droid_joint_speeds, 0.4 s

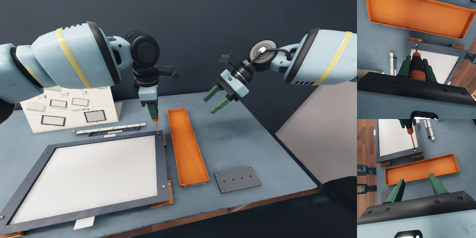R joints 141 53 -117 97 -40 60 118, 516 -195 215, 1 64 -77, 100 0 1, 62. L joints 129 12 -95 80 105 -90 -26, 522 15 200, 0 0 -100, -100 6 0, 29. Torso joints 430. Base. Head -10 45. Camera 182 -14 492, 70 -13 -70, -18 -98 0

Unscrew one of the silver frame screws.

[-0.01, 0.00, 0.00, 0.00, 0.00, 0.00, 0.00, 0.43, -0.09, 0.00, 0.11, -0.02, -0.10, -0.07, -2.13, 1.00, 0.002, 0.000, 0.000, 0.000, 0.00, 0.00]
